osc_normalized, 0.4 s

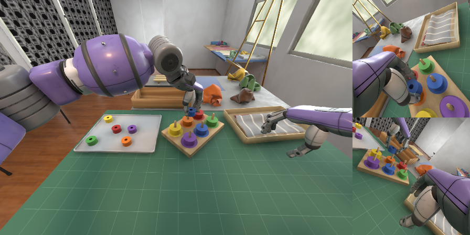R 433 -275 122, 16 7 -98, 92 36 18, 60, tips 15 9 125, 21 84 125, 4 84 125, -13 85 122. L 590 -58 116, 0 0 -100, -69 72 0, 28, tips 15 -22 125, 24 -65 125, 7 -65 126, -10 -43 56. Base. Head 0 37. Camera 219 0 362, 80 0 -60, 0 -100 0

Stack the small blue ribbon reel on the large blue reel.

[0.000, 0.000, 0.000, 0.000, 0.000, 0.000, -0.24, 0.000, 0.000, 0.000, 0.000, 0.000, 0.000, 0.000, 0.000, 0.000, 0.000, 0.000, 0.000, -0.097, -0.243, -0.050, 0.000, 0.000, 0.000, 0.71, 0.000, 0.000, 0.000, 0.000, 0.000, 0.000, 0.000, 0.000, 0.000, 0.000, 0.000, 0.000, 0.000, 0.000, 0.000, 0.000, 0.000]
